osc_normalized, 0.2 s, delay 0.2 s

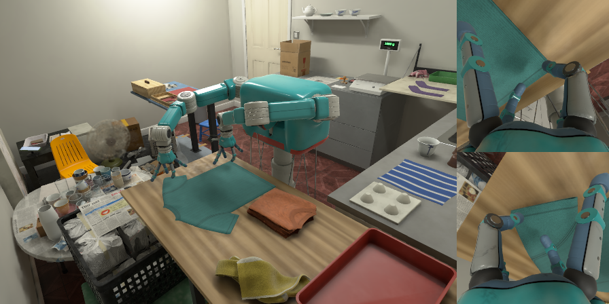R 585 -192 39, -1 -1 -100, 0 100 -1, 39, tips 0 -27 123, 90 0 114, 0 26 123, -90 0 114. L 290 -106 42, 0 0 -100, 1 -100 0, 40, tips 0 27 124, 90 0 114, 0 -26 123, -90 0 114. Base. Camera 1068 944 760, -53 -71 -46, -78 62 -7

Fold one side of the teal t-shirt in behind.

[0.012, -0.006, -0.044, 0.001, 0.002, -0.012, 0.37, 0.000, 0.000, 0.000, 0.000, 0.000, 0.000, 0.000, 0.000, 0.000, 0.000, 0.000, 0.000, -0.001, -0.001, -0.044, 0.007, 0.000, 0.000, 0.36, 0.000, 0.000, 0.000, 0.000, 0.000, 0.000, 0.000, 0.000, 0.000, 0.000, 0.000, 0.000, 0.000, 0.000, 0.000]
